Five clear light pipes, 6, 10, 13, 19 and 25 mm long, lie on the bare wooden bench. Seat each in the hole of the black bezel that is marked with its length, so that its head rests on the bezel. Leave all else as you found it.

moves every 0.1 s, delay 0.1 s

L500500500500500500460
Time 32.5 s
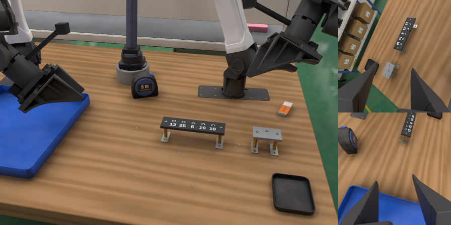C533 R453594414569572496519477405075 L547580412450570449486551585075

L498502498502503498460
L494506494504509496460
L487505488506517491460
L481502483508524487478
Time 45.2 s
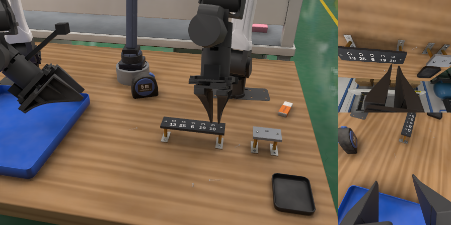C533 R453594414569572496519477405075 L528602396497593463596493474013

L495496473511532493500
L495499473511532494500
L496501474511532496500
L496503473511533498500
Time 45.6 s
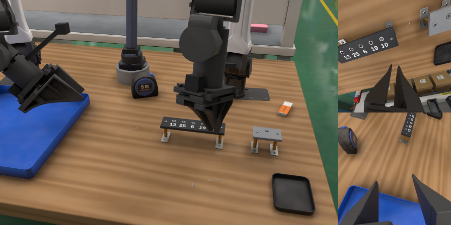C533 R453594414569572496519477405075 L526601386493597478575491435013

L496505473510533500500
L496509474509533501500
L496516475509531502500
L496524478508529503500
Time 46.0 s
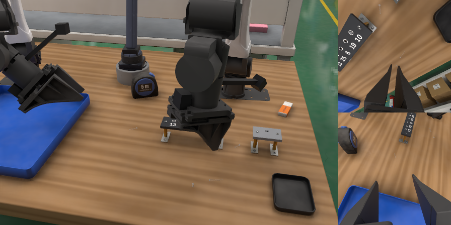C533 R453594414569572496519477405075 L524603376488599495539500408013

L498530486506519503500
L500531495503509502500
L500527498501504501500
L500521501
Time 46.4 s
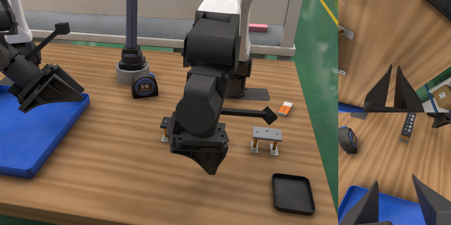C533 R453594414569572496519477405075 L524613371485599503517506402013

L500515501
hold
hold
hold
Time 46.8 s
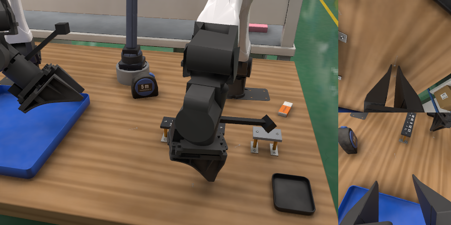C533 R453594414569572496519477405075 L524616371485599503516506402013

L498507500501500501500
L497508499501500502500
L498508499
L498509500502500501500
L500510501502500500500
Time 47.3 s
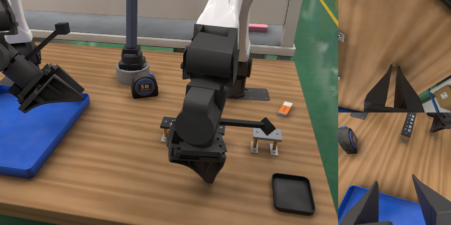C533 R453594414569572496519477405075 L523617370484599504516506402013

L500511501502500500500
L500511501502500500500
hold
L500511501
hold
L500511501502500500497
hold
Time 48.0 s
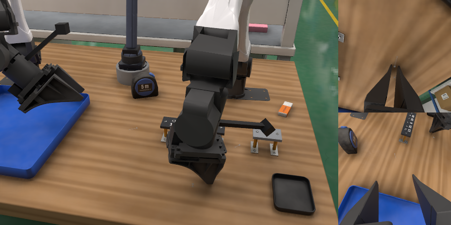C533 R453594414569572496519477405075 L523617370484599504516507402012

L500511502503500500497
L500511502
L500508503503499500500
L498496504501497499500
